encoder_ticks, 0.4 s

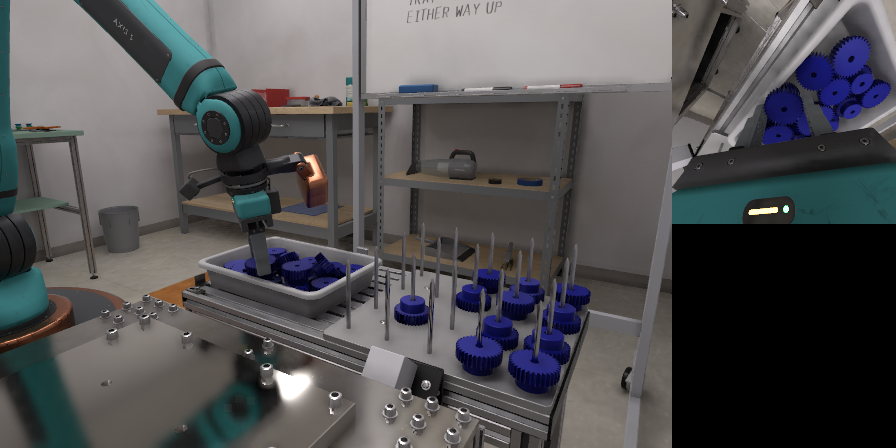R joints 1 9 124 12 45 -44, 642 21 62, 5 15 -99, -57 82 10, 50. Camera 960 -615 300, -27 93 -25, 96 28 -1
2062,2149,3461,2189,2558,1543,50

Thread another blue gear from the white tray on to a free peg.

2060,2117,3414,2162,2636,1618,40
